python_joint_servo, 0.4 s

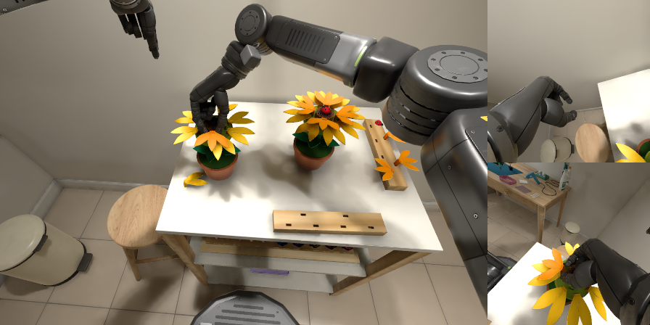R joints 98 2 -97 55 136 -72 -44, 470 115 987, -30 -3 -95, -9 100 0, 6, tips 15 32 125, 16 62 126, 6 44 74, -10 40 66, -21 39 60. L joints 120 39 -109 80 78 -74 63, 622 264 1094, 0 0 -100, -94 -35 0, 8, tips 15 -31 125, 16 -63 126, 7 -44 74, -10 -41 66, -21 -39 59. Torso joints 276. Base. Head 5 49. Camera 97 8 1358, 61 5 -79, 8 -100 0
right.servo_j([1.710, 0.031, -1.686, 0.962, 2.370, -1.251, -0.763])
right.gripper.move(0.006)
right.move_thumb(0.015, 0.032, 0.125)
right.move_index(0.016, 0.062, 0.126)
right.move_middle(0.006, 0.044, 0.074)
right.move_ring(-0.010, 0.040, 0.066)
right.move_little(-0.021, 0.039, 0.060)
left.servo_j([2.094, 0.675, -1.895, 1.398, 1.362, -1.288, 1.101])
left.gripper.move(0.008)
left.move_thumb(0.015, -0.031, 0.125)
left.move_index(0.016, -0.063, 0.126)
left.move_middle(0.007, -0.044, 0.074)
left.move_ring(-0.010, -0.041, 0.066)
left.move_little(-0.021, -0.039, 0.059)
torso.move(0.276)
base.move(0.000, 0.000, 0.000)
head.move(0.082, 0.861)

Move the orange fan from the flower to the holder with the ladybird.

right.servo_j([1.767, 0.076, -1.728, 1.098, 2.335, -1.138, -0.737])
right.gripper.move(0.009)
right.move_thumb(0.015, 0.030, 0.125)
right.move_index(0.015, 0.064, 0.126)
right.move_little(-0.021, 0.039, 0.059)
left.servo_j([2.096, 0.676, -1.895, 1.399, 1.362, -1.290, 1.101])
left.gripper.move(0.007)
left.move_index(0.015, -0.063, 0.126)
left.move_middle(0.007, -0.044, 0.073)
left.move_ring(-0.010, -0.041, 0.065)
